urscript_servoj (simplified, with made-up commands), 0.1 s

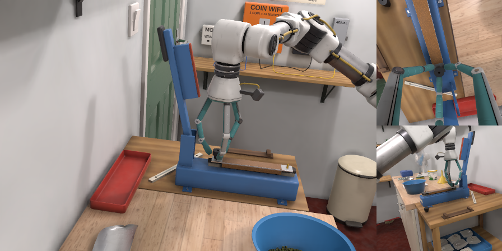R joints 135 -2 -96 79 121 -90 25, 590 175 95, 0 0 -100, 58 81 0, 28, tips 0 -20 199, 18 10 200, -18 11 200. Torso joints 167. Camera 439 1080 545, 23 -89 -39, -96 -28 8
servoj([2.3635, -0.0383, -1.6775, 1.3751, 2.1203, -1.5633, 0.4328])
rq_move(214)
set_thumb([0.000, -0.020, 0.199])
set_index([0.018, 0.010, 0.200])
set_middle([-0.018, 0.011, 0.200])
set_torso([0.167])

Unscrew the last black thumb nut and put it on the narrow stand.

servoj([2.4377, -0.0584, -1.7740, 1.3607, 2.2198, -1.4958, 1.0182])
set_index([0.017, 0.010, 0.199])
